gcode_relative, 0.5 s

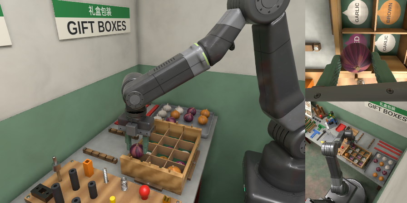R 543 173 94, 1 0 -100, -100 -5 -1, 50. Base. Camera 291 637 499, 35 -85 -40, -92 -38 0

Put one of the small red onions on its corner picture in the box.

G91 G1 X-0.4 Y-1.2 Z-10.7 A0.0 B0.0 C0.0 S45.0
